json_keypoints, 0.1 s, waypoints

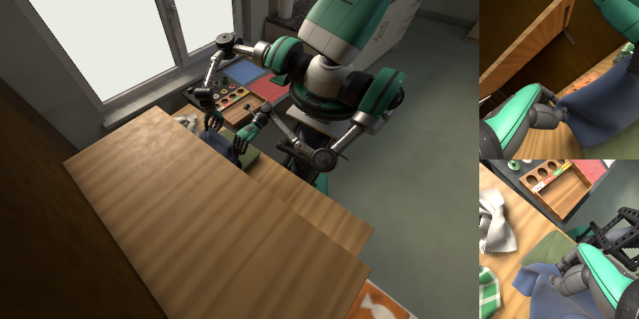R 377 -388 160, 49 -2 -87, -87 2 -49, 1, tips 21 33 123, 21 50 126, 4 47 126, -12 47 122, -27 49 109. L 393 -190 163, 49 -3 -87, -87 7 -49, 0, tips 26 -50 120, 19 -65 126, 2 -47 124, -12 -49 122, -27 -51 110. Base. Camera 824 254 949, -41 -41 -81, -65 76 -6
{"right": {"points": [318.5, -385.8, 265.1, 385.9, -387.9, 165.4, 367.6, -387.6, 155.2], "thumb": [21.4, 32.6, 123.4], "index": [21.3, 50.2, 125.6], "middle": [4.2, 46.9, 125.9], "ring": [-12.4, 47.3, 121.7], "little": [-27.1, 49.0, 109.1]}, "left": {"points": [333.6, -185.8, 267.4, 383.9, -189.0, 158.1, 401.3, -190.3, 167.9], "thumb": [25.8, -49.5, 120.3], "index": [18.6, -64.6, 126.4], "middle": [2.5, -47.0, 123.5], "ring": [-12.4, -48.5, 121.7], "little": [-27.3, -51.3, 109.7]}, "base": [0.0, 0.0, 0.000]}

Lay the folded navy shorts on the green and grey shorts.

{"right": {"points": [302.8, -384.7, 250.0, 367.2, -386.9, 148.2, 349.5, -386.6, 139.0], "thumb": [20.9, 74.3, 100.4], "index": [17.5, 23.0, 110.7], "middle": [5.4, 34.5, 118.0], "ring": [-12.4, 47.8, 121.5], "little": [-27.1, 49.6, 109.1]}, "left": {"points": [317.6, -185.8, 252.0, 365.3, -188.1, 141.5, 383.5, -189.4, 151.3], "thumb": [22.2, -79.6, 99.3], "index": [19.9, -35.1, 114.1], "middle": [5.2, -38.9, 118.0], "ring": [-12.3, -48.4, 121.7], "little": [-27.3, -51.9, 109.7]}, "base": [-0.1, -0.5, 0.000]}
